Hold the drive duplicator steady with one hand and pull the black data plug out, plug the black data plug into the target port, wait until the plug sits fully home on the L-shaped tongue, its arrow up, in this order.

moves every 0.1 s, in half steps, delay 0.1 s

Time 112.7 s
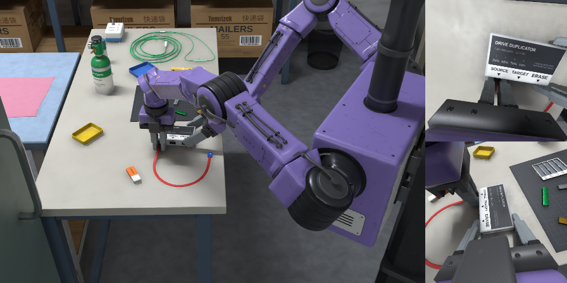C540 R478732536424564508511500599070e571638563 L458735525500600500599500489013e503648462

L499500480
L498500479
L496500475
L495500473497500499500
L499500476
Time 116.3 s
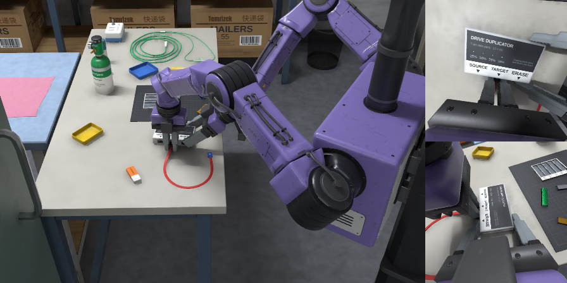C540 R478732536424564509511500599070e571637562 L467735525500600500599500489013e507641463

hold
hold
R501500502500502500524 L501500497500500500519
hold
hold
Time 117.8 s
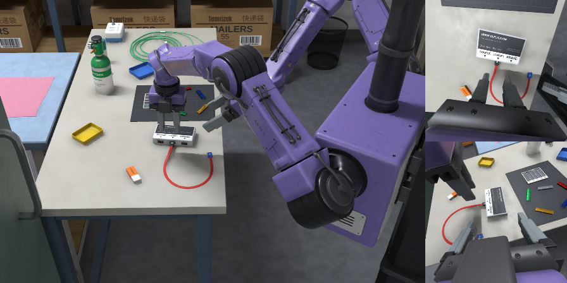C540 R494714535424564509512500599094e587623563 L467715522500600500599500489032e510629458

hold
hold
L500500500
hold
hold
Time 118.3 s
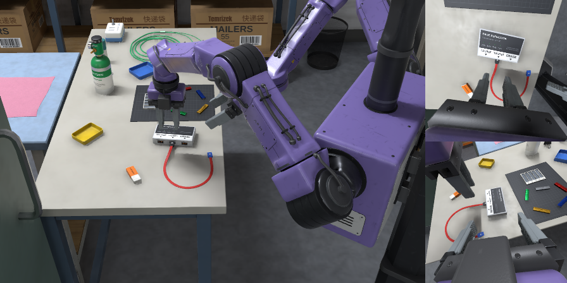C540 R496712535424564509512500599094e591620562 L467713522500600500599500489032e511628457

hold
hold
hold
hold
hold
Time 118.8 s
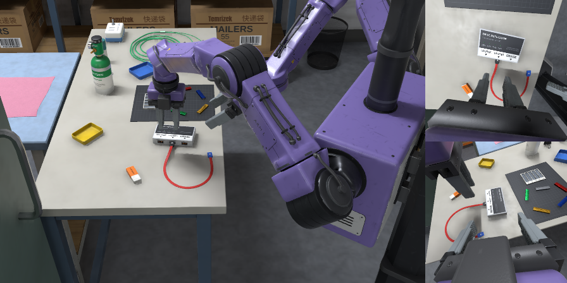C540 R496712535424564509512500599094e591620562 L467713522500600500599500489032e510628457

hold
hold
hold
hold
hold
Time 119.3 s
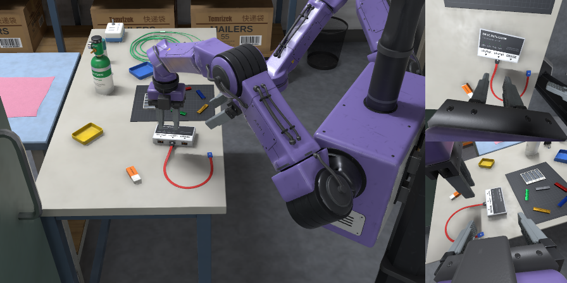C540 R496712535424564509512500599094e591620562 L467713522500600500599500489032e510628457

hold
hold
hold
hold
hold
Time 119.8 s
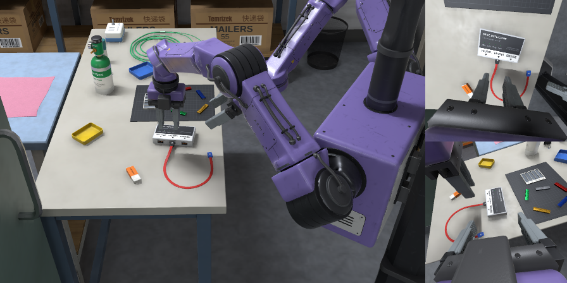C540 R496712535424564509512500599094e591620562 L467713522500600500599500489032e510628457

done
